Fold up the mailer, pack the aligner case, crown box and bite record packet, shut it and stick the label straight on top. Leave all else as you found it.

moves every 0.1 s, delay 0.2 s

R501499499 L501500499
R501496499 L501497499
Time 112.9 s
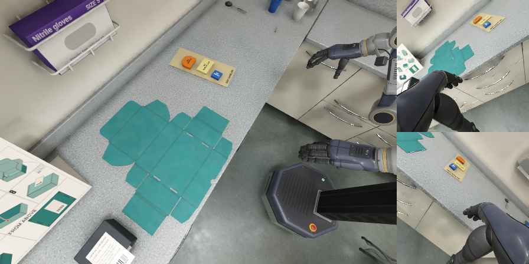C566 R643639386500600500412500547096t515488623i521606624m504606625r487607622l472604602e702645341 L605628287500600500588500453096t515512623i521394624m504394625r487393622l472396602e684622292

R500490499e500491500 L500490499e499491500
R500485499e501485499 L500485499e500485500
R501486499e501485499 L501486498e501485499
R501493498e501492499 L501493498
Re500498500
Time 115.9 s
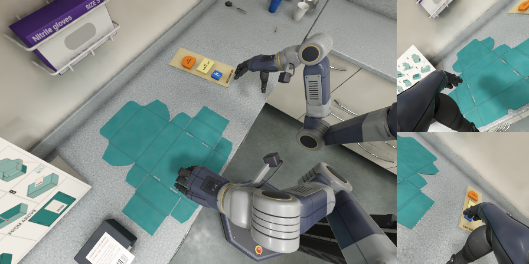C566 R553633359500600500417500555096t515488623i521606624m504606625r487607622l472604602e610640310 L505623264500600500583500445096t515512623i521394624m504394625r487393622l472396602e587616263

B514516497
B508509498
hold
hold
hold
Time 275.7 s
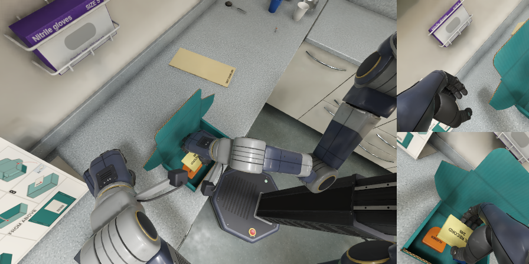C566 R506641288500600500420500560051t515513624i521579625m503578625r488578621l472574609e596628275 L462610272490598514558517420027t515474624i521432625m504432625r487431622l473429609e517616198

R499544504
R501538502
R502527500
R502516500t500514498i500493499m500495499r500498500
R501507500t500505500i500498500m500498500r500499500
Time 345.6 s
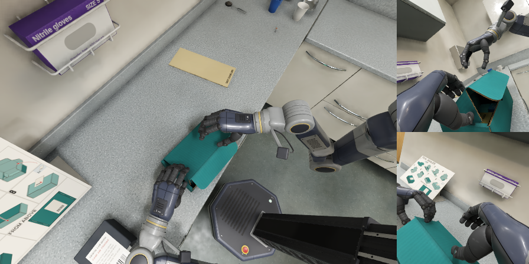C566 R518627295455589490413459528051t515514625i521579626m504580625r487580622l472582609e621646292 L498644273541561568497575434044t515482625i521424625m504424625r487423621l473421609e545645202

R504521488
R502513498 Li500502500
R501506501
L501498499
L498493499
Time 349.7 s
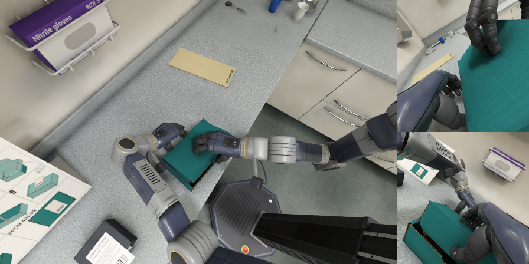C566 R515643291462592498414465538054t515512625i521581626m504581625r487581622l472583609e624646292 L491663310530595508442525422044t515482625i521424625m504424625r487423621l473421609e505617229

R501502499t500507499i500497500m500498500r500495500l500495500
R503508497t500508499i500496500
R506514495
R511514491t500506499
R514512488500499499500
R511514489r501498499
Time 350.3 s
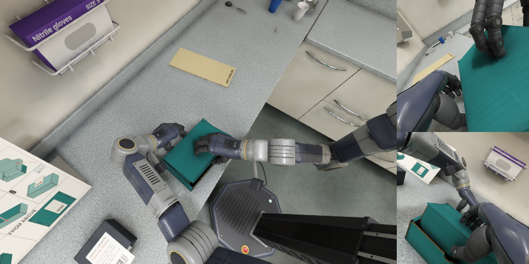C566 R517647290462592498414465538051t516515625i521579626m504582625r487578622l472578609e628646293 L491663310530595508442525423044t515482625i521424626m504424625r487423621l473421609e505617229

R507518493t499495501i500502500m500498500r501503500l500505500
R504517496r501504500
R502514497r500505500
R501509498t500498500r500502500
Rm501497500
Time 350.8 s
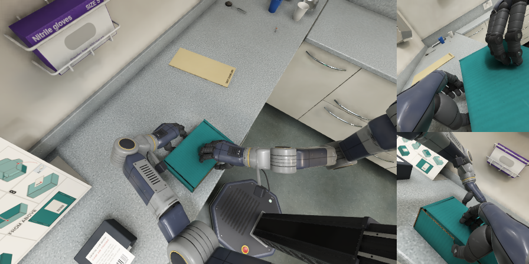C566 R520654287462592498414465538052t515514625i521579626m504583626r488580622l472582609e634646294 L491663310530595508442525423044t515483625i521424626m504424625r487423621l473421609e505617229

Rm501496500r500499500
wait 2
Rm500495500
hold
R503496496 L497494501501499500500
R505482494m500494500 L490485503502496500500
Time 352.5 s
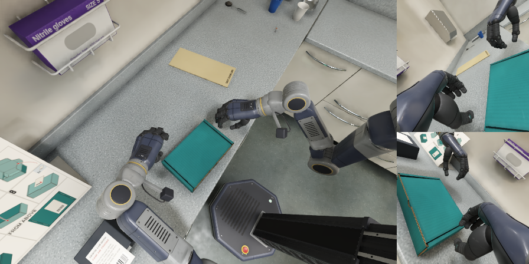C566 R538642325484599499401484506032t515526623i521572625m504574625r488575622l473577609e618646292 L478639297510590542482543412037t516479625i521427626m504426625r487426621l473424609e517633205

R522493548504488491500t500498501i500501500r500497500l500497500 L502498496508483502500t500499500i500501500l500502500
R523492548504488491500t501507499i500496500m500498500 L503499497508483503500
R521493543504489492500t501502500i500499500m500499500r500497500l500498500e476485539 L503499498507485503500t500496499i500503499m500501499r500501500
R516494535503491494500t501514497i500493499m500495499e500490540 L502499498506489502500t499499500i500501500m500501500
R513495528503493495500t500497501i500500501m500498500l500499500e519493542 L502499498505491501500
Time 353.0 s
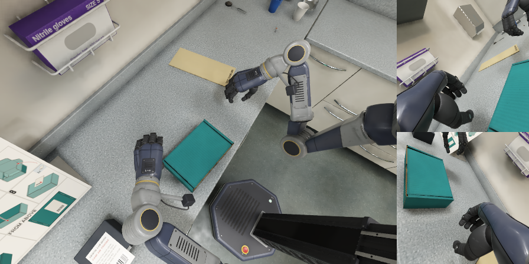C566 R549638351499600504401500483030t515527624i521570625m504572625r488572622l473574609e596640308 L477637294491583556506556418035t516478625i521428625m504428625r487427621l473425609e536642202

R513496527503494495500t499497501i500499501m500497500r500498500l500498500e525492541 L502499498505490501500m500501500r500501500l500501500
R517495534503492494500i500501501e527486545 L502499498506488502500i500501500m500501500
R521494543503490493500t500499501i500498500m500498501r500497500l500497500e527478550 L502499498507485502500t500499500m500499500r500501500l500502500
R523494547503489492500t500505499i500496499m500499500e525473548 L502499498508484502500m500501501r500501500
R523493547503489492500t500502500i500498500m500498500l500498500e519471541 L502499498509484503500t500498500i500501500m500502500r500502500
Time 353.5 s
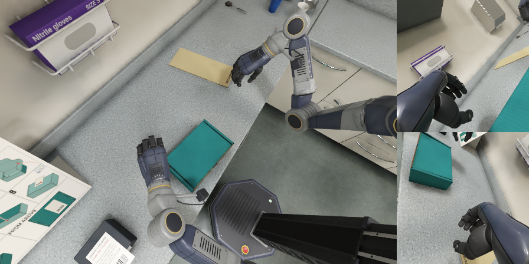C566 R557636370509599510406512468029t515525625i521569626m504569625r488569622l473572609e608633332 L477636294475576561522565428034t515478625i521429626m504429625r487429621l473427609e551646204

R519493539503491493500e512474531 L502499498509483503500t501494499i500503500m500501500
R513495527503493495500e510480522 L502499498508483502500t500499500i500501500m500501500l500501500
R507496514e507488512 L501499498508485502500i500501500m500501500
L501499497507487502500t500502500
L501500498504492501500
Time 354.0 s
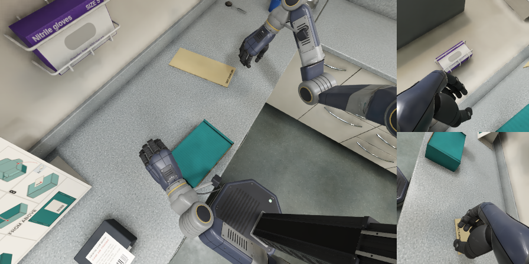C566 R566633390518597517414524455025t515527624i521567626m504567625r488568622l473570609e615621348 L477635294453564561538577448029t515475625i521431626m504430625r487430621l473428609e569646205

hold
hold
hold
hold
hold
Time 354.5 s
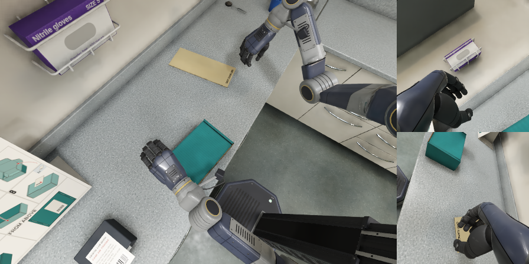C566 R565633390518597517414524455025t515527624i521567626m504567625r488568622l473570609e615621348 L476635293448562559541579454030t515476624i521431626m504431625r487430621l473428609e572646205

L500499498
R500499497 L499500497
L499500497
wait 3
B496506507
B487516519
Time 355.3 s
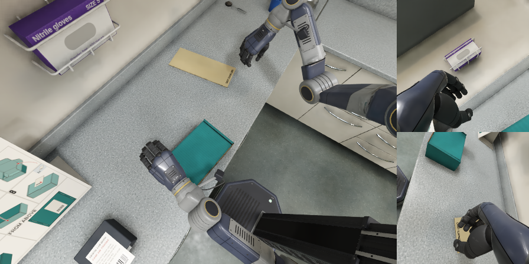C566 R565633389518597517414524455025t515527624i521567626m504567625r488568622l473570609e615621348 L476635293448562559541579454030t515476624i521431626m504431625r487430621l473428609e572646205

B478528531
B470537541
B466542548
B464543550
B467541547
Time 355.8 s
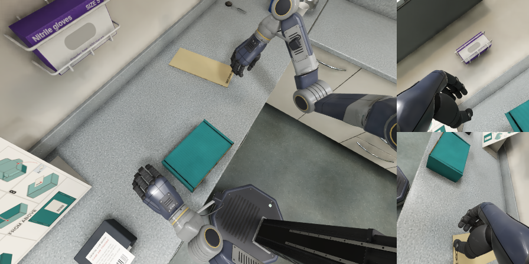C566 R550633367516597518419524447025t515527624i521567626m504567625r488568622l473570609e602621328 L472635262442562553545579458030t515476624i521431626m504431625r487430621l473428609e578645181

R502502504500500500500 B472534540
B480525530
R500502504 B489514517
hold
hold
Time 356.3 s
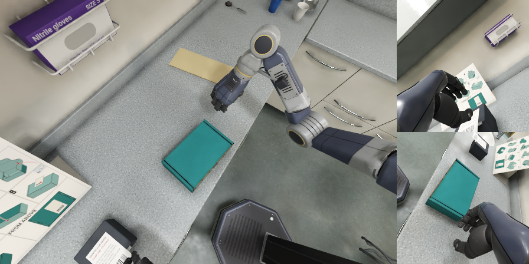C566 R534632331513597522428525435025t515527624i521567626m504567625r488568622l473570609e592621305 L472635216435561544551579466030t515476624i521431626m504431625r487430621l473428609e586646156

R501501503
hold
hold
hold
hold
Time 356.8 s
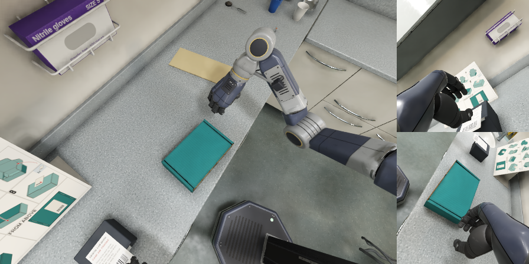C566 R533633334513597521428524435025t515527624i521567626m504567625r488568622l473570609e592621305 L472636218435562544551579465030t515476624i521431626m504431625r487430621l473428609e587646157

hold
hold
hold
L499507487501500501500
L496515475502500502500
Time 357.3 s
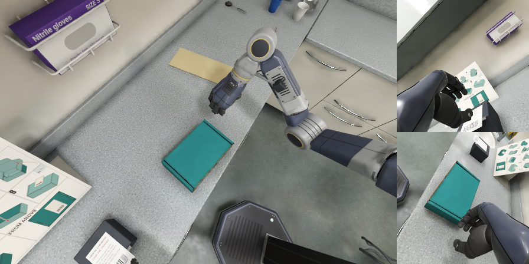C566 R533633333513597521428524435025t515527624i521567626m504567625r488568622l473570609e592621305 L472636217435562544551579465030t515476624i521431626m504431625r487430621l473428609e587646156

L495519474503500503500
L493521480503500505500
L491524486504499506500
L489523495504499506500
L486521504503500505500
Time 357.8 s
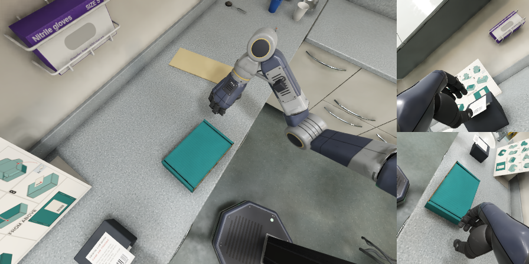C566 R534633333513597521428524435025t515527624i521567626m504567625r488568622l473570609e592621305 L469645207431556547546583469030t515476624i521431626m504431625r487430621l473428609e590645158

L485516509502500503500
L486508510
L488502508
L490500506
L495500504
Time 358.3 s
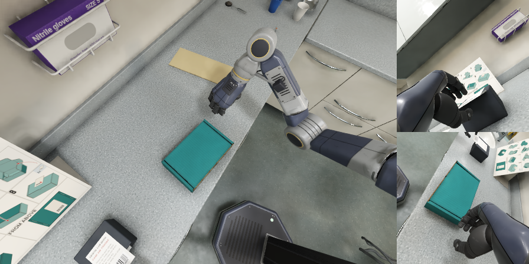C566 R533633333513597521428524435025t515527624i521567626m504567625r488568622l473570609e592621305 L461653210428550548541587472030t515476624i521431626m504431625r487431621l473428609e580646155

hold
hold
L501499499t500499500i500502500m500502500r500501500l500502500
Lt500495500i500506500m500505500r500504500l500505500
Lm500505500
Lt500496500i500506500m500505500r500504500l500505500
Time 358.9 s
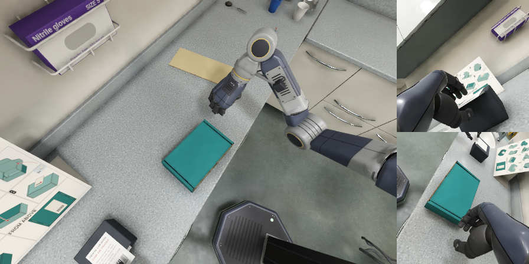C566 R534633333513597521428524435025t515527624i521567626m504567625r488568622l473570609e592621305 L459653212428550548541587472026t515475624i521433626m504433625r487432621l473430609e578646154

Lt500496500i500506500m500505500r500504500l500505500
Lt500496500i500506500m500505500r500504500l500505500
Lt500496500i500506500m500505500r500504500l500504500
Lt500496500i500506500m500505500r500504500l500504500
Lt500496500i500506500m500505500r500504500l500504500
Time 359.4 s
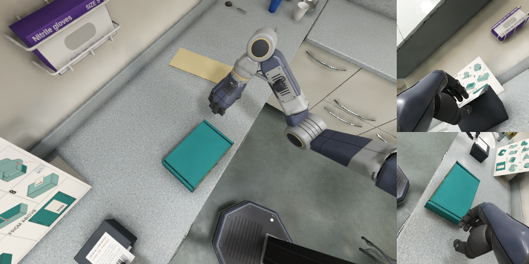C566 R533633333513597521428524435025t515527624i521567626m504567625r488568622l473570609e592621305 L459653212428550548541587472011t515468624i521443626m504441625r487438621l473438609e578646154

Lt500496500i500505500m500505500r500504500l500504500
Lt500496500m500506500r500505500l500504500
Lt499495500r500505500l500505500
Lt501488496i499509497m500502498r500510500l500508500
Lt503471486i498518492m501506495l500507500
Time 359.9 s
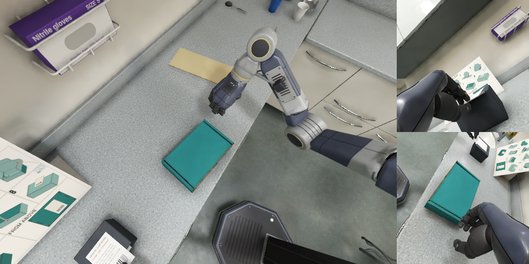C566 R534633333513597521428524435025t515527624i521567626m504567625r488568622l473570609e592621305 L459653212428550548541587472001t515464625i521448626m504448626r487445621l472444609e578646154

Lt506459474i497526486m501511492
Lt506459474i497527485r502507497
Lt506460475i497527485m500512494r502508496
L500497499i497528485r502509496
L500491499r502508496
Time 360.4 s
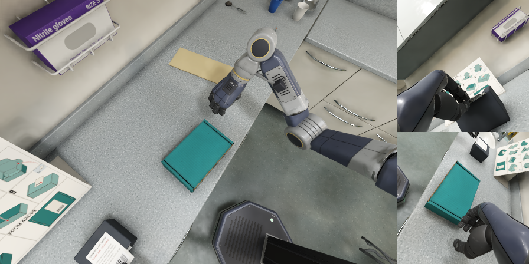C566 R534633333513597521428524435025t515527624i521567626m504567625r488568622l473570609e592621305 L459652212428549548540587472000t515459623i521449626m504448624r487450622l472451609e578646154

L499484500499500497500i497527485
L498477501498500496500
L497475502497500496500
L497477502497499496500t505463477i497528484r500501499e487500492
L497479501498499496500
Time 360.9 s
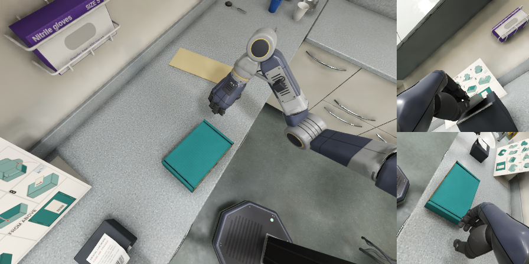C566 R534633333513597521428524435025t515527624i521567626m504567625r488568622l473570609e592621305 L458644213430554547545584469000t516458622i521449626m502450624r489457619l473451609e576646153

L497480500498500496500
L499480502497501495500
L498481501496500494500
L498482500496500493500
L498483500496499494500
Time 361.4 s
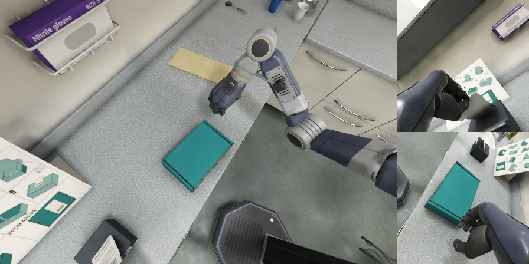C566 R533633333513597521428524435025t515527624i521567626m504567625r488568622l473570609e592621305 L456633214435563543552578465000t516458622i521449626m502450624r489456619l473451609e568646150

L498487499497499495500
L499492499498500497500t504464478i497529484m503512493
hold
hold
L501499499m497511494r500501500
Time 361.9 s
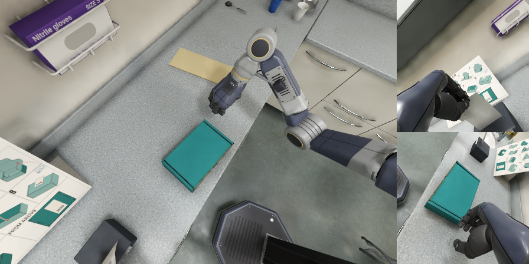C566 R533633333513597521428524435025t515527624i521567626m504567625r488568622l473570609e592621305 L455628214440570540558572461000t516457622i521449626m508449625r489456619l473451609e562645150

hold
hold
R498509495e504503498 L515497517500501500500t505465479m503512493
R495519491e509507496 L528494535500503500500
R495519491e507508495 L534493543500503500500
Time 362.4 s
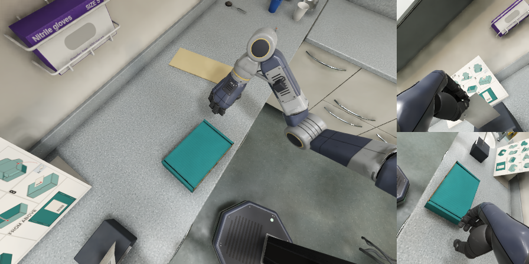C566 R533634332513597521428524435025t515527624i521567626m504567625r488568622l473570609e593622305 L457627217441570540558572461000t515457622i521449626m502449625r488457619l472451609e562645151

R497514493 L534493543500503500500
R498507495 L534495542500504500500
L533496542501503500500
L533497542501503500500
L533497542500503500500
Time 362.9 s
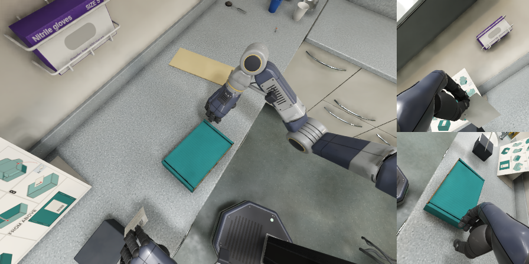C566 R531641329513597521428524435025t515527624i521567626m504567625r488568622l473570609e594624303 L475624242443570544555572458000t516457622i521449626m505449625r488457619l472451609e562646155

L533497542500503500500
L533498542500503500500
L533498542500503500500
L533498541501503500500
L533500541
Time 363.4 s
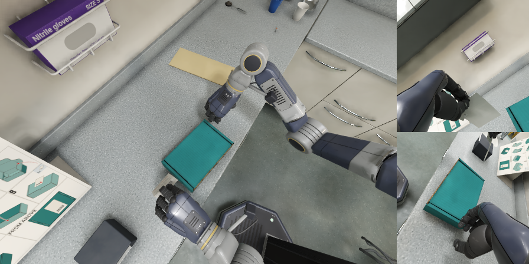C566 R531641329513597521428524435025t515527624i521567626m504567625r488568622l473570609e594624303 L493623269446570547553572454000t516457622i521449626m505449625r488457619l472451609e556644164

L533502541500502500500
L533504541
L531506539
L525506530
L517506519501500501500
